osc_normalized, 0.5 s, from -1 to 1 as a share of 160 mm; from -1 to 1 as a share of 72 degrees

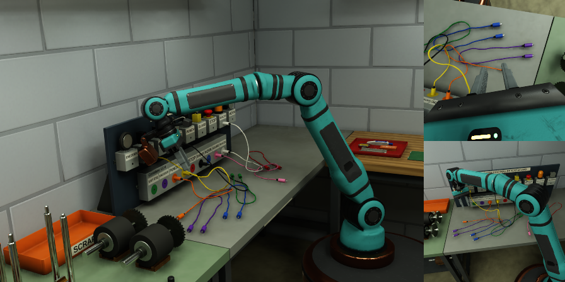R 422 647 184, -34 -26 -90, -59 81 -1, 32. Camera -695 1761 668, 64 -72 -25, -75 -65 -5

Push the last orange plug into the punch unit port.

[-0.065, 0.082, -0.099, 0.003, -0.003, -0.596, 0.43]
